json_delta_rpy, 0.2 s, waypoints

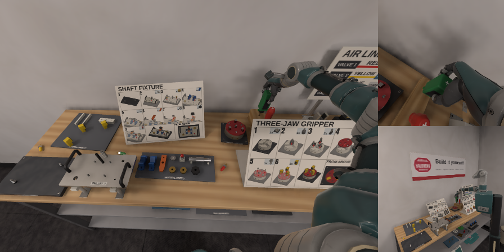R 587 -621 193, 1 0 -100, 93 -37 1, 50, tips 15 14 125, 23 79 126, 6 78 126, -10 40 66, -21 39 60. Base. Head -20 47. Camera 128 -34 664, 64 -23 -73, -34 -94 0

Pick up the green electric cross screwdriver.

{"arm": {"grip": 0.43, "thumb": {"thumb_x": 0.0, "thumb_y": 4.0, "thumb_z": 0.0}, "index": {"index_x": 0.0, "index_y": -5.5, "index_z": 0.0}, "middle": {"middle_x": 0.0, "middle_y": -6.0, "middle_z": 0.0}, "little": {"little_x": 0.3, "little_y": 0.0, "little_z": 0.1}}, "base": {"forward": 0.0, "left": 0.1, "turn_left": 0.0}}
